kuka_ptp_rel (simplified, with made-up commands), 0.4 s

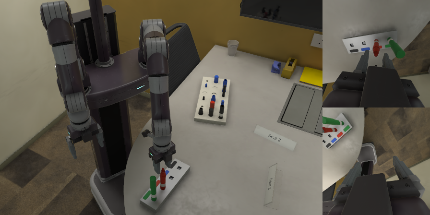R joints 15 4 27 118 0 30 -15, 342 -264 318, 0 0 -100, 0 -100 0, 94. L joints -27 46 29 72 0 33 30, 468 -20 174, 1 0 -100, 5 -100 0, 42. Torso joints 809. Base. Camera 1148 -443 1184, -64 40 -65, 54 84 -1

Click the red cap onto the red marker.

R: PTP_REL {A1 -0.06, A2 0.04, A3 -0.02, A4 -0.05, A5 -0.03, A6 0.04, A7 0.08}
L: PTP_REL {A1 6.47, A2 -6.76, A3 1.71, A4 6.00, A5 -0.54, A6 -0.73, A7 -4.05}
